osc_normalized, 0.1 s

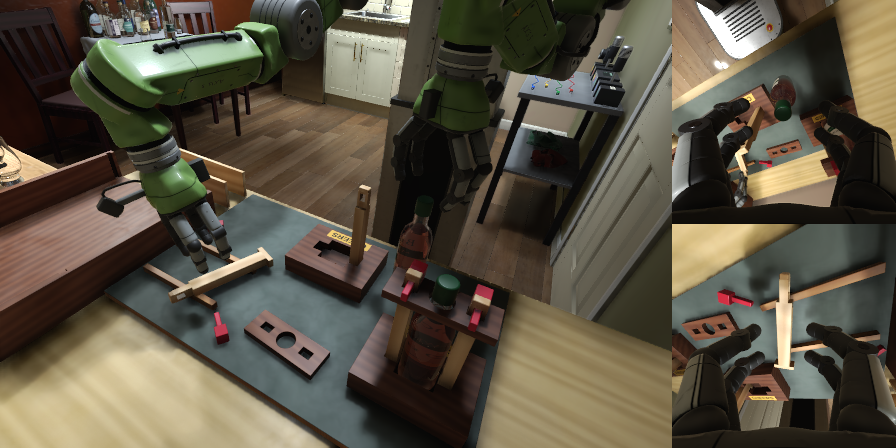R 578 -173 910, -8 24 -97, -33 -92 -20, 50, tips 19 -33 146, 18 33 146, -18 33 146, -18 -32 146. L 390 108 1036, 0 0 -100, 47 88 0, 77, tips 18 46 146, 18 -46 147, -18 -46 147, -18 46 147. Base. Camera 853 196 1281, -72 -37 -59, -49 87 6

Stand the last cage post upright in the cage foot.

[-0.006, 0.004, -0.017, -0.018, 0.001, -0.005, 0.21, 0.000, 0.000, 0.000, 0.000, 0.000, 0.000, 0.000, 0.000, 0.000, 0.000, 0.000, 0.000, 0.000, 0.000, 0.000, 0.000, 0.000, 0.000, -0.22, 0.000, 0.000, 0.000, 0.000, 0.000, 0.000, 0.000, 0.000, 0.000, 0.000, 0.000, 0.000, 0.000, 0.000, 0.000]
